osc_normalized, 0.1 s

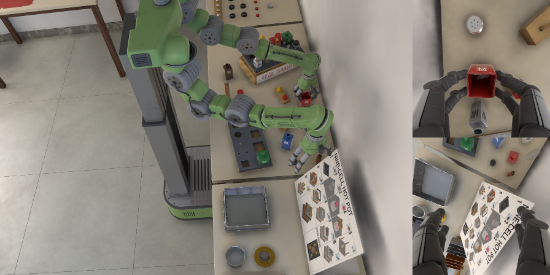R 538 -463 332, 0 0 -100, 90 44 0, 126, tips 18 -74 147, 18 74 147, -18 74 147, -18 -74 147. L 634 73 53, 0 0 -100, -99 -11 0, 44, tips 18 30 146, 18 -30 146, -18 -30 146, -18 30 146. Base. Camera 268 -1223 1612, -8 57 -82, 99 -2 -11

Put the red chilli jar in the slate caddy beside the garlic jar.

[0.000, 0.000, 0.000, 0.000, 0.000, 0.000, -1.00, 0.000, 0.000, 0.000, 0.000, 0.000, 0.000, 0.000, 0.000, 0.000, 0.000, 0.000, 0.000, -0.072, -0.031, 0.053, 0.000, 0.000, 0.000, 0.54, 0.000, 0.000, 0.000, 0.000, 0.000, 0.000, 0.000, 0.000, 0.000, 0.000, 0.000, 0.000, 0.000, 0.000, 0.000]
